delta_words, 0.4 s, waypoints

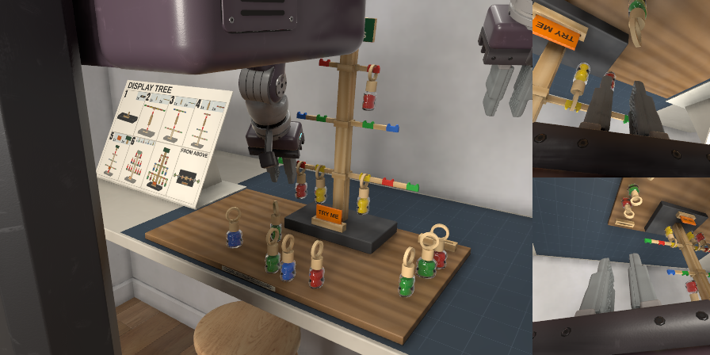R 302 105 592, 6 86 50, -99 -2 16, 21. L 30 291 872, 17 86 48, -95 0 33, 23. Base. Camera 432, 0 32 95, 100 1 0

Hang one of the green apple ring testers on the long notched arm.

R right 0 L left 5 down 13 near 69 ccw 28 B500500500
